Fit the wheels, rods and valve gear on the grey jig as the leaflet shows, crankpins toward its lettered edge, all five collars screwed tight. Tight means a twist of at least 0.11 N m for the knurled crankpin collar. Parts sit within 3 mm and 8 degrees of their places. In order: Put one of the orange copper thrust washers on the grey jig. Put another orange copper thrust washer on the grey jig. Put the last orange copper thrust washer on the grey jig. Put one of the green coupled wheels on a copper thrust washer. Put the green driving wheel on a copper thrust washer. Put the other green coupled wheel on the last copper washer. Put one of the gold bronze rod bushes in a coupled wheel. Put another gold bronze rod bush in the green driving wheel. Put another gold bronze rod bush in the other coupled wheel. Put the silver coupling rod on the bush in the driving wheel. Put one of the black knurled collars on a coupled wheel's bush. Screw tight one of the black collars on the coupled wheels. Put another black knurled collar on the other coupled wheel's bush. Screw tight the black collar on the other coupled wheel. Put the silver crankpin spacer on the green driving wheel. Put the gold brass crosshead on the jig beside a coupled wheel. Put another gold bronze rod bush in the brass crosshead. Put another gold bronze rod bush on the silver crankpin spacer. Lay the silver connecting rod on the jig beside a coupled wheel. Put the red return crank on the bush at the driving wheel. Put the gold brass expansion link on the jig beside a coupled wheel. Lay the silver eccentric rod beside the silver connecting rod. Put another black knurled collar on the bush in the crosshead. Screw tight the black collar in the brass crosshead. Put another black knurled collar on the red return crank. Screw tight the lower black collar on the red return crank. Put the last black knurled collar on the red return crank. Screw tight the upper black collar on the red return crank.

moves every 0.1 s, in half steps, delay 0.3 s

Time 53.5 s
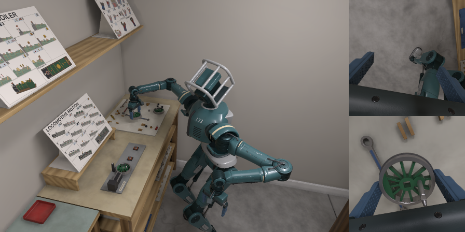C532 R431759656500600500459500409090e499705691 L555769456500600500429500570110e630706462

R500496378500430500500e432506453
R501498380498432499500
R502498376498430499500
R502498376499432502500
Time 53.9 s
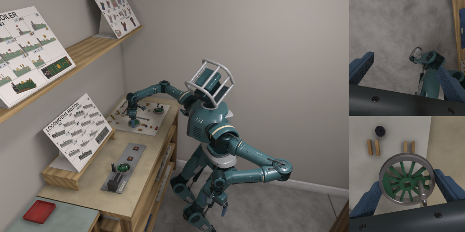C532 R432759627500600500514500401090e483708681 L555769456500600500429500570110e630706462

R501498372499432502500
R501496372498434499500
R502498368498436499500
R502498370499440502500
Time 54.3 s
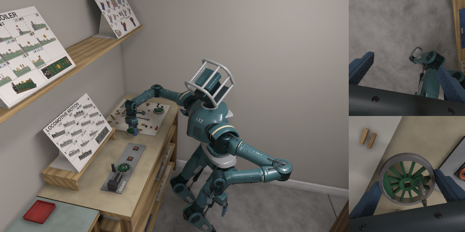C532 R432759601499600500560501420090e469711666 L555769456500600500429500570110e630706462

R502498376499448502500
R502498385498456499500
R502500401498468499500
R500500413499474502500
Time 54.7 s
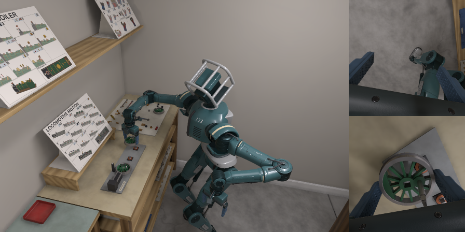C532 R433759577499600500587501450090e460712650 L555769456500600500429500570110e630706462

R500502430499482502500
R500506446500488500500
R501514467498492499500
R499518487
